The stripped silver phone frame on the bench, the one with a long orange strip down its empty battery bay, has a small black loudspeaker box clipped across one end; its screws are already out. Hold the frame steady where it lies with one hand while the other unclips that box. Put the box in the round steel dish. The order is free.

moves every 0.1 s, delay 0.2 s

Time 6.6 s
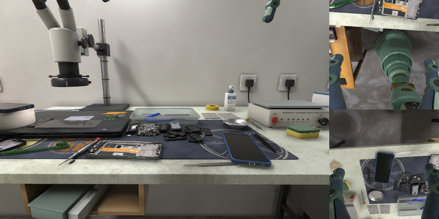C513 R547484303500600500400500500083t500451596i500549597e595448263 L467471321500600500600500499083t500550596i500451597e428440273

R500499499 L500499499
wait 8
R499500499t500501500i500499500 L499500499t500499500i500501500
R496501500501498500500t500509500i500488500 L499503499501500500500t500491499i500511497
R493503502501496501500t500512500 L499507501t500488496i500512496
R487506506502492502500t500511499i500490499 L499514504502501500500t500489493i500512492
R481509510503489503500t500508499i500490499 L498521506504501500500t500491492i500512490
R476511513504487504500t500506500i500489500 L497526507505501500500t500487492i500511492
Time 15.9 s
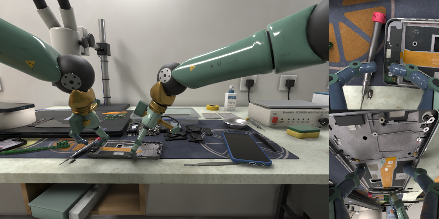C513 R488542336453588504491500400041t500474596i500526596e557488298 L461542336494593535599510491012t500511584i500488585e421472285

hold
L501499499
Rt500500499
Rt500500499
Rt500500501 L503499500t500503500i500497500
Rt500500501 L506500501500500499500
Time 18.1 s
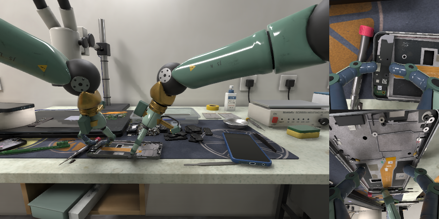C513 R488542336453588504491500400041t500474596i500526597e557488298 L464544340498594534599505491011t500511584i500489585e424474287

L501498499
L501498499
hold
hold
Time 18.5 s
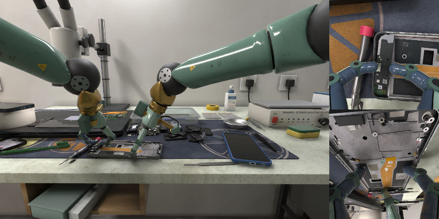C513 R488542336453588504491500400041t500474596i500526597e557488298 L464543339498594534599505491010t500510584i500489585e424474287

L501495499i500507496
L501492499
L501489499
R503503498 L502487499
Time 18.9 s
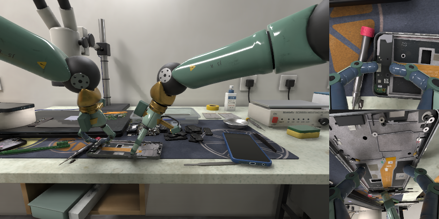C513 R488542336453588504491500400041t500474596i500526597e557488298 L464542339498594534599505491010t500511584i500489585e423473287

R503497498i500499502 L504489499500497500500
R504490498t500501500 L506492498500493499500
R505486498503496498500i500500501 L509494497501489499500
R507487498505491497500i500500499 L512495497501486499500
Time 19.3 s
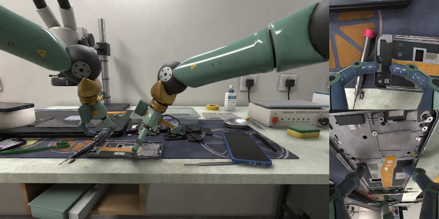C513 R489540336453588504491500400040t500474597i500525598e558486297 L466538339497594534600505496010t500511584i500490585e424471286

R512489498507488496500 L514497497500485499500
R516490497508486494500 L515499496500485499500
R518491497509484494500t500499500 L515501496501485498500
R519493497509484494500 L514503497501485498500
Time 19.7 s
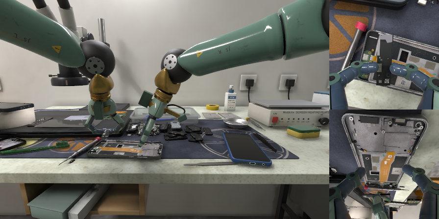C513 R493536335459591505509510401039t500475596i500525597e561482297 L471536338491594533598503518010t500511585i500490585e428470289

R519494497509485494500 L512507497500485499500
R519495497509485494500 L510509497500486499500
R519496497509484494500 L507510498500490499500
R519497497509484494500 L504511498500494499500
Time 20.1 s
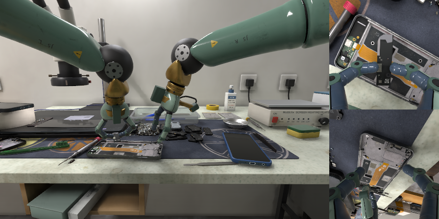C513 R502533334465593509533521408040t500474596i500525597e567479295 L477539337486594531592501540010t500511585i500490585e434472292

R519498497509485494500 L502509499
R519498497508486494500 L501507499t500496497i500506497
R515498497506489495500e508495496 L500504499
R509499497504492497500e505495497 L500502499
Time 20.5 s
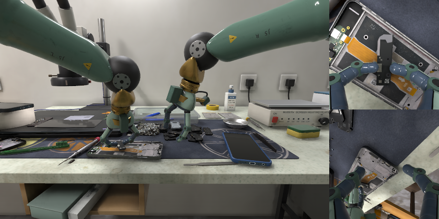C513 R510532333471595514556528422040t500474596i500525597e573477292 L478544337485594530589500545010t500511584i500490585e436475294

R504499498502496499500
R501499499501499500500
hold
hold
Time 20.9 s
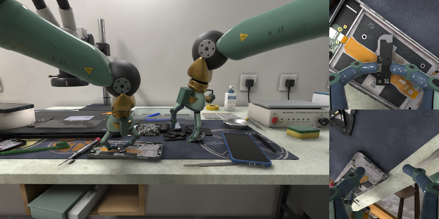C513 R513533333473595516562530428040t500474596i500525597e575476291 L478545337485594530589500545010t500511584i500489585e436476294

hold
hold
L498500499
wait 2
L500499498
hold
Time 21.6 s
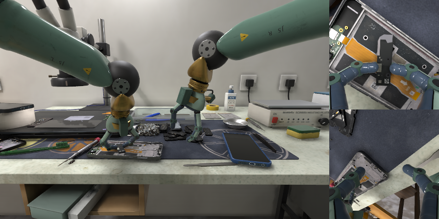C513 R513532333473595516562530428040t500474596i500525597e575476291 L477545337485594531589500545010t500511584i500489585e436476294

hold
Rt500497501i500504500
Rt500489502i500511501
Rt500483501i500519501
Rt500482499i500520499
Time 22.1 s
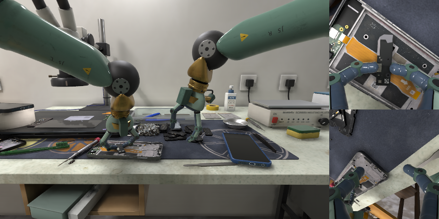C513 R513533333473595516562530428049t500469598i500529598e575476291 L477545337485594530589500545010t500511584i500489585e436476294

Rt500487498
hold
hold
hold
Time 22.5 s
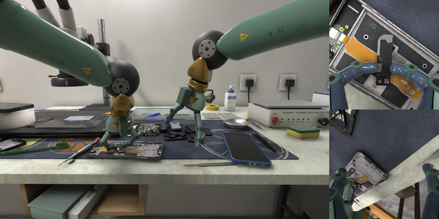C513 R513533333473595516562530428083t500451597i500548597e575476291 L477545337485594530589500545010t500511584i500489585e436476294

R499500499502497499500t500504500i500494500 Lt500497498i500505498
R497499499504493497500t500512496i500488496 Lt500499499i500502499
R495499499506490496500t500512495i500489494 L500498499t500501500i500499500
R494499499507487495500t500510492i500488490 L500496499t500503500i500497500
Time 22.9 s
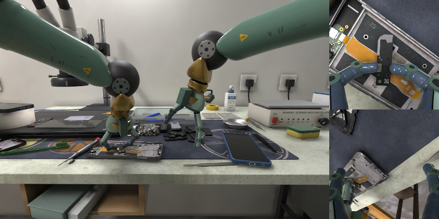C513 R512533333474595517566531432075t500456596i500542597e574475292 L477545337485594530589500545010t500511584i500489585e436476294

R492499500508486495500t500513491i500489491 L500493499
R490499500509486495500t500512493i500490493 L499488499
R487499500509486494500t500509496i500490497 L496479500
R485499500508486494500t500508499i500490499 L490473500
